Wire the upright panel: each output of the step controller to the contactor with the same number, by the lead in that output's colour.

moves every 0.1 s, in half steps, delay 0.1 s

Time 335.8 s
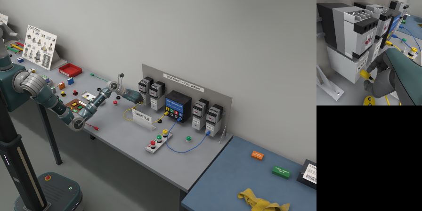C538 R459793648531588537592483464008t511532622i515566625m507545562r490543556l478542551e367786584

R480470474480474510500t503493502i500505500r500498506l501498505
R480474476478472508500t503496501m500500506r500497504
R480478480478472508500t502498500i500501500m500500502r500500504l500500502
R482482482476472506500m500500502l500500502
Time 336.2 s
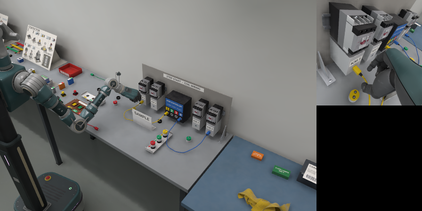C538 R455788643518594527598485485018t514525624i515571625m507544570r490539562l479539556e372784578

R484484486476472504500t501499500m500500502r500501503
R484488488478472504500l500500502
R484492492478472502500m500500502e530482474
R486494496476472500500m500500502l500500502e528480476
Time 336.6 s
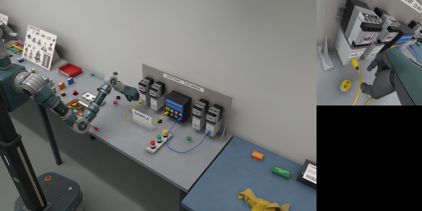C538 R451786639511599513599488508018t515524624i515571625m507544572r490540565l478539558e377781572

R488496498476472498500m500500502
R488498502478472498500
R486502504478472496500
R488504508478472496500
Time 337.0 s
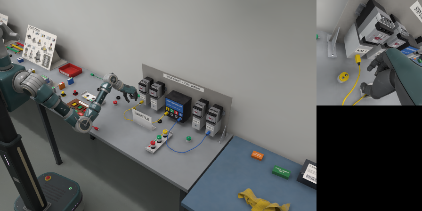C538 R449786639511599497595490531018t515524624i515571625m507544573r490540566l478539560e382777568

R490506512478470494500
R490508518480470492500
R490510522480472490500
R490514528480472490500
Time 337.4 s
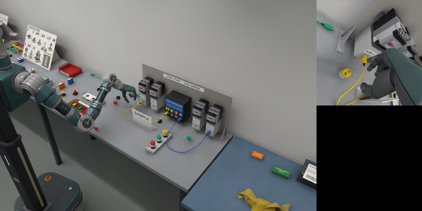C538 R447788642519597484585492552018t515524624i515571625m507544574r490540566l478539560e386774566

R491516534480472488500
R491516544482472488500
R493516552484472486500
R493520562484472486500
